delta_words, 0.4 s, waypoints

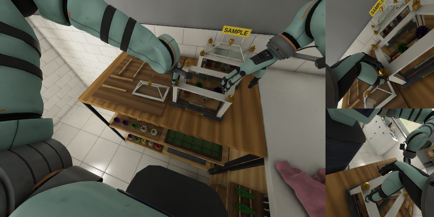R 235 286 267, 0 100 0, -100 0 -8, 71, tips 13 -3 104, 18 80 105, 3 81 105. L 33 341 364, 1 100 0, -33 0 -94, 18, tips 14 -24 104, 19 -56 105, 5 -52 104. Base. Head 20 47. Camera 493, -5 83 55, 100 6 0

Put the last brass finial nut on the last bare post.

R right 2 down 26 near 1 tipaway 0 close 33t500516500i500485500m500485500 L right 2 up 7 ccw 7 open 10t499507500i500494500m500492501 E499500
